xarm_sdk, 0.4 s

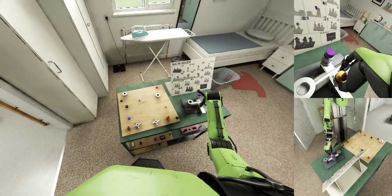R 603 -400 87, 9 8 -99, 64 -76 0, 18, tips 8 24 124, 22 70 126, 7 44 70, -10 42 61. Base. Camera 124 6 734, 60 5 -80, 9 -100 0
arm.set_servo_cartesian([602.7, -400.1, 87.4, -179.9, -7.1, 40.1])
arm.set_gripper_position(157)
arm.move_thumb(8.0, 24.4, 124.3)
arm.move_index(21.7, 69.8, 125.9)
arm.move_middle(6.9, 44.4, 69.6)
arm.move_ring(-9.9, 42.4, 61.1)
base.move(0.0, 0.0, 0.0)

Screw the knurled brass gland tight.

arm.set_servo_cartesian([602.8, -400.3, 87.1, -179.9, -7.1, 40.1])
arm.set_gripper_position(0)
arm.move_thumb(5.2, 42.1, 123.6)
arm.move_index(26.8, 52.6, 123.0)
arm.move_middle(6.9, 44.4, 68.8)
arm.move_ring(-9.9, 42.4, 61.2)
